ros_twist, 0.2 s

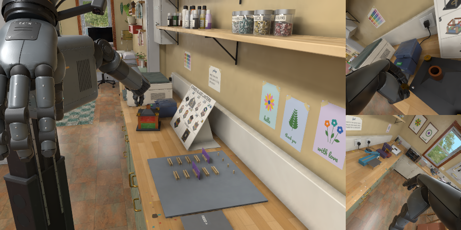R 479 -500 530, -1 0 -100, 50 -87 -1, 96, tips 17 -13 122, 29 106 123, 6 107 125, -18 107 121. L -44 814 141, 1 1 -100, -15 -99 -1, 15, tips 15 -28 124, 24 -58 124, 6 -61 124, -14 -43 56. Base. Camera 740 -762 660, -31 89 -32, 94 33 0

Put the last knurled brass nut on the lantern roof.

right_twist: {linear: {x: 0.000, y: 0.000, z: 0.000}, angular: {x: 0.00, y: 0.00, z: 0.00}}
right_gripper: {position: 0.096}
right_thumb: {thumb_x: 0.000, thumb_y: 0.000, thumb_z: 0.000}
right_index: {index_x: 0.000, index_y: 0.000, index_z: 0.000}
right_middle: {middle_x: 0.000, middle_y: 0.000, middle_z: 0.000}
right_ring: {ring_x: 0.000, ring_y: 0.000, ring_z: 0.000}
left_twist: {linear: {x: 0.037, y: -0.005, z: -0.014}, angular: {x: -0.04, y: 0.03, z: -0.06}}
left_gripper: {position: 0.000}
left_thumb: {thumb_x: 0.000, thumb_y: 0.000, thumb_z: 0.000}
left_index: {index_x: 0.000, index_y: 0.000, index_z: 0.000}
left_middle: {middle_x: 0.000, middle_y: 0.000, middle_z: 0.000}
left_ring: {ring_x: 0.000, ring_y: 0.000, ring_z: 0.000}
cmd_vel: {linear: {x: 0.000, y: 0.000}, angular: {z: 0.00}}
